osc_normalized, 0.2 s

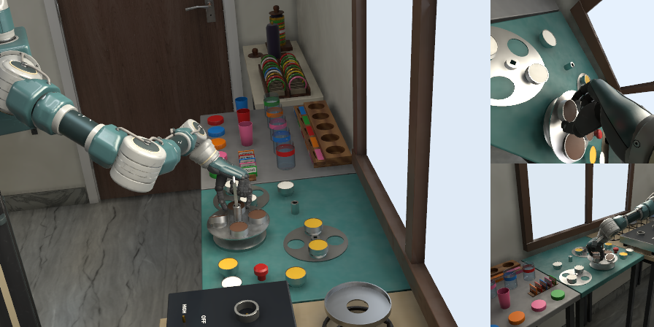R 531 -209 869, -9 -29 -95, 97 -24 -2, 28, tips 15 17 124, 15 75 126, 6 45 63, -10 42 56, -22 42 51. Base. Camera 125 -1631 1745, 26 85 -46, 94 -34 -9

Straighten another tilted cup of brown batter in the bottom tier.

[0.000, 0.000, -0.006, 0.000, 0.000, 0.000, 0.70, -0.003, -0.061, 0.009, -0.007, 0.063, 0.010, 0.000, 0.000, 0.000, 0.001, 0.002, -0.004, 0.000, 0.000, 0.000, 0.000, 0.000, 0.000]
